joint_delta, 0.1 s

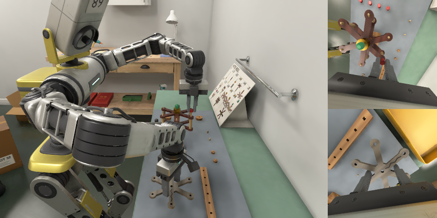R joints 104 45 -125 114 -91 63 -83, 390 -194 844, 0 0 -100, -51 -86 0, 62. L joints 107 25 -102 88 106 -86 -28, 471 85 993, 0 1 -100, 100 0 0, 14. Torso joints 386. Base. Camera 383 -717 1386, -3 90 -44, 100 3 0

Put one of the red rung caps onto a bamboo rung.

R500500500500500500500495 L498492503499500502506486 B500500500
